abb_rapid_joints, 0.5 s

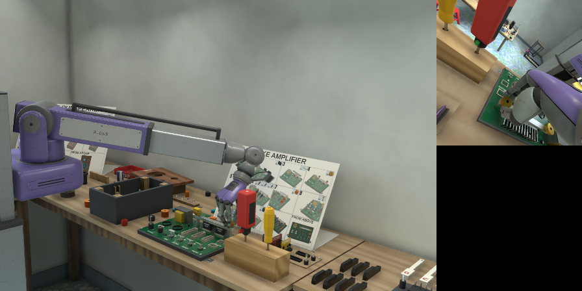R joints 44 81 224 -24 -109 138, 442 -488 76, 0 0 -100, -100 7 0, 17, tips 14 30 122, 24 63 123, 7 62 123, -7 28 65, -17 31 57. Torso joints 690. Base. Camera -685 -1486 646, 71 67 -21, 69 -72 3
MoveAbsJ [43.6,80.8,224.3,-24.0,-109.0,138.5], vmax, fine, tool0;
g_MoveTo 17.4;
Set_thumb [14.1,30.0,121.9];
Set_index [23.5,62.6,122.9];
Set_middle [6.7,62.2,123.1];
Set_ring [-7.5,28.0,64.6];
Set_little [-16.6,30.9,56.9];
Set_torso [689.9];
Set_base [0.0,0.0,0.0];

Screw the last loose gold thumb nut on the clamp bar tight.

MoveAbsJ [43.0,80.6,215.6,-26.4,-106.7,133.2], vmax, fine, tool0;
g_MoveTo 20.0;
Set_thumb [14.1,28.9,121.9];
Set_index [23.5,63.7,122.9];
Set_middle [6.5,63.3,123.1];
Set_ring [-7.4,28.0,65.6];
Set_little [-16.0,31.0,57.7];
Set_base [0.0,-0.1,0.0];
